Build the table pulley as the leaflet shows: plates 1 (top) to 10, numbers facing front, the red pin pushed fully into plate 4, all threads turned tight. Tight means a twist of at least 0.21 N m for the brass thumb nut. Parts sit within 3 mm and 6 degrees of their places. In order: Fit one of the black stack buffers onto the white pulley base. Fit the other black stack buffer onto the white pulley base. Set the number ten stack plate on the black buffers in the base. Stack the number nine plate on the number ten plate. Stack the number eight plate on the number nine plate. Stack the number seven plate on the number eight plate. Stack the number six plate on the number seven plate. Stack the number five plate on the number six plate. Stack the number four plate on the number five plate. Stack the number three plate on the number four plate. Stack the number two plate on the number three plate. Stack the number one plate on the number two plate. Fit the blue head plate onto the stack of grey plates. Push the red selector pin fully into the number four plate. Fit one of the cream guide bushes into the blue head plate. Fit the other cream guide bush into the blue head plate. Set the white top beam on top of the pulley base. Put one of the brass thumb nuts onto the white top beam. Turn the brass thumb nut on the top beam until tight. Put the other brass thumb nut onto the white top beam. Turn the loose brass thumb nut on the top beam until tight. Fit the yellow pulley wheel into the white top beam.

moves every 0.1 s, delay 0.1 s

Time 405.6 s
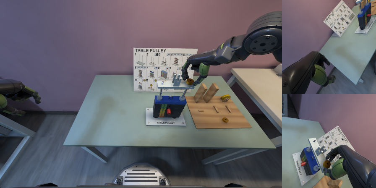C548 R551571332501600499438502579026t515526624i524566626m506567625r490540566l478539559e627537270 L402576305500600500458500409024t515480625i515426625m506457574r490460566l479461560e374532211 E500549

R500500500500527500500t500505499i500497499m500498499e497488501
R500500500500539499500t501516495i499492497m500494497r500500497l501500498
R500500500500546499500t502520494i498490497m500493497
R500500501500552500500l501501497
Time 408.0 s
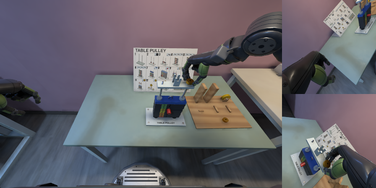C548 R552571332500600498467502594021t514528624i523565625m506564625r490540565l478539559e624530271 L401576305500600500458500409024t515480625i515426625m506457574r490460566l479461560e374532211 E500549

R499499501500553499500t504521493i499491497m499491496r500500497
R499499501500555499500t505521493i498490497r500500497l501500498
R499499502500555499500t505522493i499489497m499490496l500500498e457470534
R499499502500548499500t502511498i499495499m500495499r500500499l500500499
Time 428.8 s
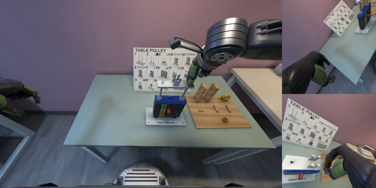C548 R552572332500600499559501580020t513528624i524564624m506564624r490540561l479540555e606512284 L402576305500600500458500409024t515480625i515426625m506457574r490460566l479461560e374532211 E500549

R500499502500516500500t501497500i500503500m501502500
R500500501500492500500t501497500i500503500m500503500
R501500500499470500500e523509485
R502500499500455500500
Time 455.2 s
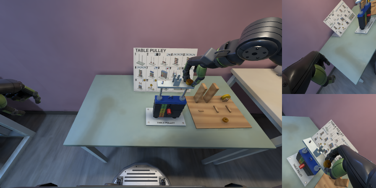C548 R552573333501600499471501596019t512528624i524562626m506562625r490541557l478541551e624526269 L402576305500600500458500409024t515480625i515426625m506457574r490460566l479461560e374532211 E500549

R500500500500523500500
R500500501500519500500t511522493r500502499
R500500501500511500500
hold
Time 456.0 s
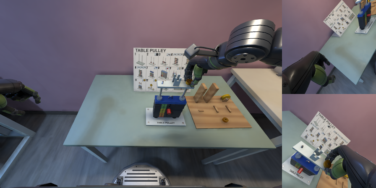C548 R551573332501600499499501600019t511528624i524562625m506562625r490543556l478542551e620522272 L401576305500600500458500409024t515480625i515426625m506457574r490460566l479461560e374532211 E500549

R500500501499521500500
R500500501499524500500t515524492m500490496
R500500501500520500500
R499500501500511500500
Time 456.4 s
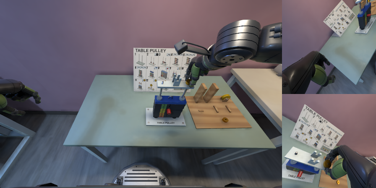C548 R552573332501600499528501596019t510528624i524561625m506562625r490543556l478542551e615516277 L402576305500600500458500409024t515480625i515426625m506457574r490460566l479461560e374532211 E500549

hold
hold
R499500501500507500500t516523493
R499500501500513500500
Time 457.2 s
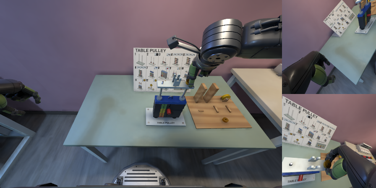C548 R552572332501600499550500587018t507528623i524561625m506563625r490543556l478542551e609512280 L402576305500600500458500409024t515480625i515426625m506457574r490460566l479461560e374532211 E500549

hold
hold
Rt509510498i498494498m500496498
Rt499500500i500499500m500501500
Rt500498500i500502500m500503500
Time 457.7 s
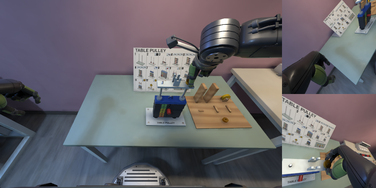C548 R552573332501600499551500586018t507529623i525562625m505562625r490543556l478542551e609512280 L401576305500600500458500409024t515480625i515426625m506457574r490460566l479461560e374532211 E500549

Rt501495500i500504500m500504500
Rt505490500i500512499m500510500r500499502l500499501
Rt508490501i499512500m501510500r500496504l500500503
Rt507496501i499508500m501507500r500499505l500499503
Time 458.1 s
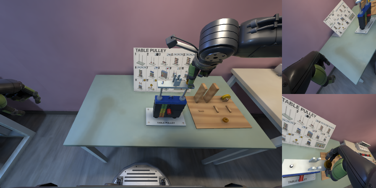C548 R551573332501600499551501586033t508522623i525569625m505570625r490543557l478541552e609512281 L402576305500600500458500409024t515480625i515426625m506457574r490460566l479461560e374532211 E500549

Ri499502500m501502500r500499503l501498506
R502499500500495500500i500499500m500499500r500501505
R501499500500487500500t501502500l500500503
R501500500500476500500t501501500l500500502
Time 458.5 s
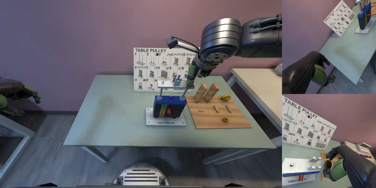C548 R552572332501600499543501590039t514520624i524573625m506574625r490541563l479539558e611513279 L402576305501600500458500409024t515480625i515426625m506457574r490460566l479461560e374532211 E500549

R502500500500466501500r500500502
R502499500500460501500
R502500499500458501500r500499501l501500501e525524477
R501500500500458500500r500499501
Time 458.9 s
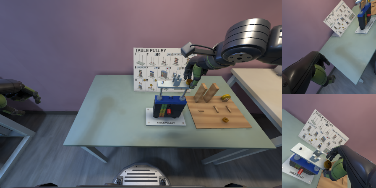C548 R551573332501600498489502599038t515520624i524573625m506573625r490541565l479539559e622523271 L402576305500600500458500409024t515480625i515426625m506457574r490460566l479461560e374532211 E500549

R501499500501458500500
R501499500501463501500
R501499501500471501500
R501500501500481500500
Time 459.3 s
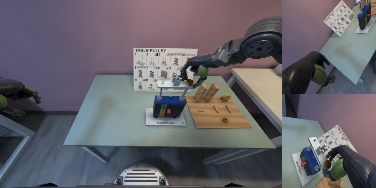C548 R551573332500600499439501579038t515520624i524573625m506573625r490540566l479539560e626531267 L402576305500600500458500409024t515480625i515426625m506457574r490460566l479461560e374532211 E500549

hold
hold
hold
Rt500511500i500488500m500488500
hold
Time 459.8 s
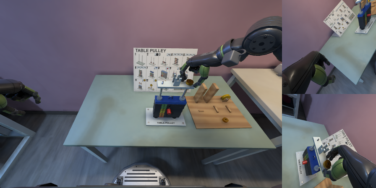C548 R551573332501600499434501575038t515520624i524573625m506573625r490540566l479539560e626531267 L402576305500600500458500409024t515480625i515426625m506457574r490460566l479461560e374532211 E500549

Rt500511500i500489500m500489500
Rt501505499i499499499m500500499
Rt502515495i498495497m500497497r500500497l500500498
Rt503526490i498490495m500492494
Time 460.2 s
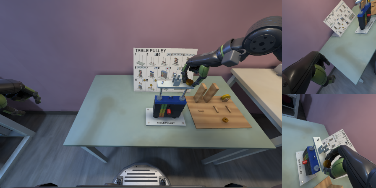C548 R552573332501600499434501575022t515527625i524564625m506564625r490540565l479539559e626531267 L402576305500600500458500409024t515480625i515426625m506457574r490460566l479461560e374532211 E500549

R500499501500505500500t503526490i498488496r500500497l500500497
R500498501500514500500t503528490i498485496m499488496r500500497
R499498501501521500500t504527490r500500497l501501498e497490499
R499498501501523500500r500500497l501501498
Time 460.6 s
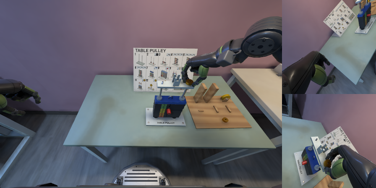C548 R551573332501600499448501585019t511529624i524563625m506563624r490540561l479540556e626529267 L402576305500600500458500409024t515480625i515426625m506457574r490460566l479461560e374532211 E500549

R500499501500519500500t508528490r500500497l501501498
R501499502t511527490i498488495l500500498
R501499502500503500500t513526491i498489496r500501497l500500498
hold
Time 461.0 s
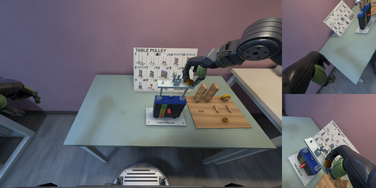C548 R551573332501600499463501593018t508529623i524561625m506563625r490541558l479540553e625527268 L402576305500600500458500409024t515480625i515426625m506457574r490460566l479461560e374532211 E500549

Rt514525492i498491497m500489495l500501498
R501499501500506500500t514524492r499501499
R501499501500515500500t515524492
R500499501500522500500r499501499l500501499
R500499501500524500500e488483510
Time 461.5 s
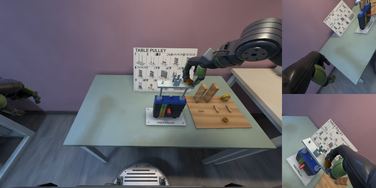C548 R552573332500600499472501596019t508529624i525562625m507564625r490542557l478541552e624526269 L402576305500600500458500409024t515480625i515426625m506457574r490460566l479461560e374532211 E500549

R500499501500519499500t516523492m499489496r500502499
R501499502500510499500
Rt511525491m499488495
hold
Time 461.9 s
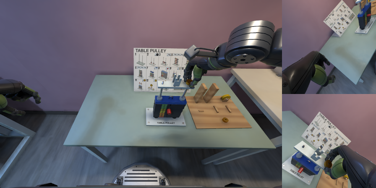C548 R551573332501600499496501600019t513529624i525561625m506564625r490543556l478542551e621522272 L402576305501600500458500409024t515480625i515426625m506457574r490460566l479461560e374532211 E500549

hold
Rt506513497i498495499m500494498
Rt500499500i500499500m501500500
Rt500498500i500502500m500502500
Rt501496500i500504500m500504500
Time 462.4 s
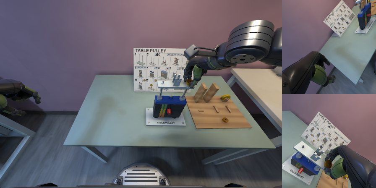C548 R551573333501600499497501600022t512526624i525562625m506565625r490543556l478542551e621521272 L402576305500600500458500409024t515480625i515426625m506457574r490460566l479461560e374532211 E500549

Rt502492500i501512500m500511500r500499502l500499501
Rt502491500i499514500r500496504l501498505
Rt502494500i499510500r500499505l500499503
Rt501498500i498504500r500499503l501498506
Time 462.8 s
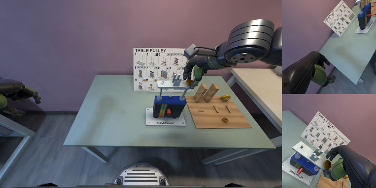C548 R552573333501600499497501600043t514517624i525575625m506575625r490541559l478540554e620521272 L402576305500600500458500409024t515480625i515426625m506457574r490460566l479461560e374532211 E500549

Rr500501504
hold
Rr500501503l500500502
Rt500501500r500500502
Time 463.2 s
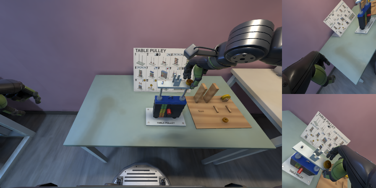C548 R552573333501600499497501600043t515518624i524576625m506576625r490542564l478539559e620521272 L402576305500600500458500409024t515480625i515426625m506457574r490460566l479461560e374532211 E500549

hold
Rr500499501
Rr500499501
R501495500
R501486499r500499501
R507481500500501500500
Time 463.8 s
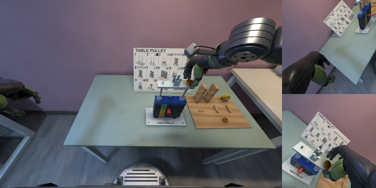C548 R552570332501600499497501600042t515518624i524576625m506576625r490540565l478539559e620521271 L402576305500600500458500409024t515480625i515426625m506457574r490460566l479461560e374532211 E500549

R518483500500503500500
R532497500500506501500
R546518500500509501500
R554533501500510500500
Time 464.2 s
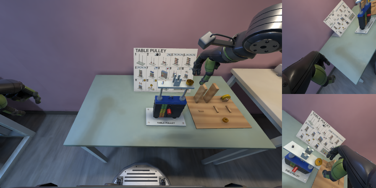C548 R561568332500600499504501600042t515518624i524576625m506576625r490540566l478539559e624523267 L402576305501600500458500409024t515480625i515426625m506457574r490460566l479461560e374532211 E500549

R556538501500511500500e520535469
R555541499500511500500
R552543496500511500500
R550546494500511499500
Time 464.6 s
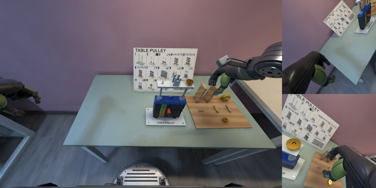C548 R585585332499600499520501598042t515518624i524576625m506576625r490540566l478539559e632539254 L401576305500600500458500409024t515480625i515426625m506457574r490460566l479461560e374532211 E500549

R549547493501511499500
R548547492501512500500
R547547491500512500500
R546547492500511499500
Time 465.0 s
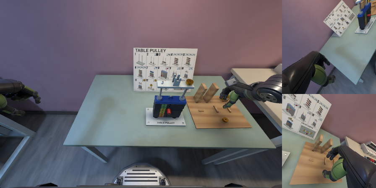C548 R606605329499600500536501593042t515518624i524576625m506576625r490540566l478539559e635553240 L401576305500600500458500409024t515480625i515426625m506457574r490460566l479461560e374532211 E500549

R546547492500511499500e501504485
R539544493501509500500e500498492
R527540495501506500500
R515531498
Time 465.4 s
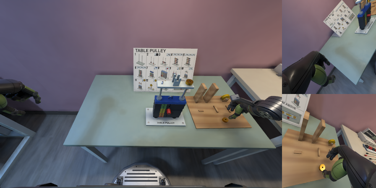C548 R624625325499600500549500587042t515518624i524576625m506576625r490540566l478539559e635556233 L401576305500600500458500409024t515480625i515426625m506457574r490460566l479461560e374532211 E500549

R505520500500502499500
R500510501
R499504501500500500500
hold
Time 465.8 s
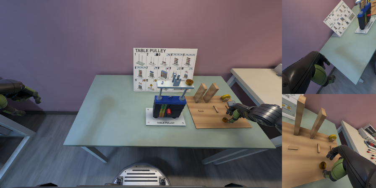C548 R626633325500600500551500586042t515518624i524576625m506576625r490540566l478539559e635555235 L401576305500600500458500409024t515480625i515426625m506457574r490460566l479461560e374532211 E500549

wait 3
R499499501
hold
R499499501
hold
hold
R500503501500496500500
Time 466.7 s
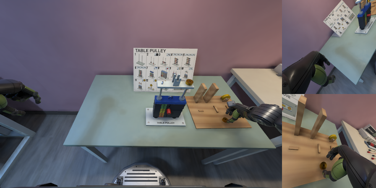C548 R626633325500600500551500586042t515518624i524576625m506576625r490540566l478539559e635555236 L401576305500600500458500409024t515480625i515426625m506457574r490460566l479461560e374532211 E500549

R499508501500492500500
R499513500500491500500
R500515500500492500500t500505500i500496500m500495500
R500513500500495500500
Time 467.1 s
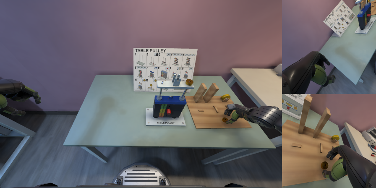C548 R626637325500600500543500590042t515518624i524576625m506576625r490540566l478539559e635555236 L401576305500600500458500409024t515480625i515426625m506457574r490460566l479461560e374532211 E500549

R500508500i500496500
Rt500504500i500496500m501495500
Rt500504500i500496500m501495500
Rt500504500i500496500m500495500
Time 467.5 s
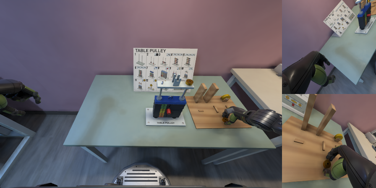C548 R626641325500600500538500592031t515524624i524570625m506569625r490540566l478539559e635555237 L401576305500600500458500409024t515480625i515426625m506457574r490460566l479461560e374532211 E500549

Rt500504500i500496500m500495500
Rt500505500i500496500m500495500
Rt500505500i500496500m500495500
Rt500501500i500501500m500499500
